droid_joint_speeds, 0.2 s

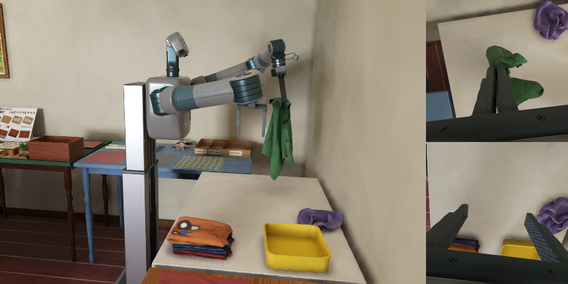R joints 103 35 -85 127 -75 93 3, 451 -123 1149, 0 0 -100, 100 0 0, 101. L joints 111 25 -81 97 100 -102 74, 607 88 1289, 20 0 -98, 1 -100 0, 4. Torso joints 783. Base. Camera 480 -1741 1472, -12 97 -22, 99 13 2

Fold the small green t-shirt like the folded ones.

[0.00, -0.01, -0.02, 0.01, -0.01, -0.02, 0.02, 0.21, 0.00, 0.01, 0.00, 0.01, 0.00, 0.00, 0.00, 0.98, 0.092, 0.000, 0.000, 0.00]
